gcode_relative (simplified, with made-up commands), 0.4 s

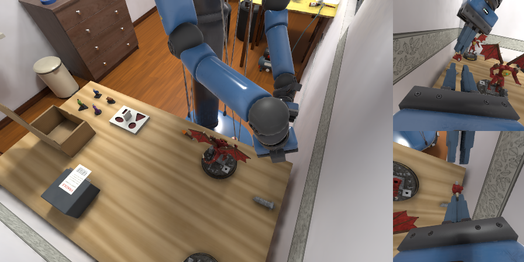R 545 -1 179, 5 38 -92, 29 88 38, 4. L 468 50 158, 82 -56 -9, -57 -82 -2, 17. Base. Camera 726 -276 687, -55 13 -83, 28 96 -4

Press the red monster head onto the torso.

T1 G91 G1 X0.0 Y0.0 Z0.0 A0.0 B0.0 C0.0 S0.0
T2 G91 G1 X4.9 Y-3.1 Z-0.9
